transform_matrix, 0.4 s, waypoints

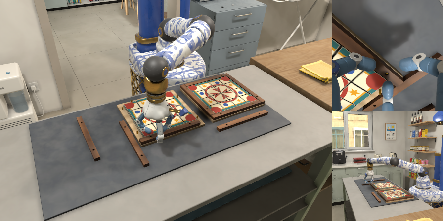R 559 -309 53, 3 0 -100, 27 -96 1, 40, tips 0 -28 133, 24 14 133, -24 14 133. Base. Camera 1179 -601 680, -70 37 -61, 46 89 1
matrix: 0.963 0.267 0.027 0.559 0.267 -0.964 -0.002 -0.309 0.026 0.009 -1.000 0.053; gripper: 0.040; thumb: 0.000 -0.028 0.133; index: 0.024 0.014 0.133; middle: -0.024 0.014 0.133
base: 0.000 0.000 0.000

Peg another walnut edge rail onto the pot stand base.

matrix: 1.000 -0.008 -0.004 0.562 -0.008 -1.000 -0.006 -0.389 -0.003 0.006 -1.000 0.039; middle: -0.024 0.014 0.132
